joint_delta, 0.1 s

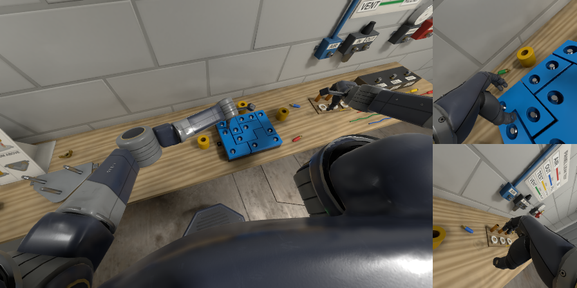R joints 98 104 -121 92 29 -24 84, 412 -651 201, 20 -27 -94, 75 -57 33, 68, tips 15 5 125, 24 88 126, 7 88 126, -10 40 66, -22 39 59. L joints -23 66 -79 47 32 -62 72, 537 -213 69, -2 -7 -100, -99 17 1, 63, tips 15 -7 124, 24 -87 126, 7 -85 126, -10 -40 59, -22 -40 54. Torso joints 666. Base. Head -17 60. Camera 96 -23 660, 47 -15 -87, -30 -96 0

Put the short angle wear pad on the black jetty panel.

R500500500500500500500500t500500500i500499500m500500500r500500500l500500500 L500498498500497501503504t500503500i500499500m500499500r500500504l501501504 B500500500 E500500
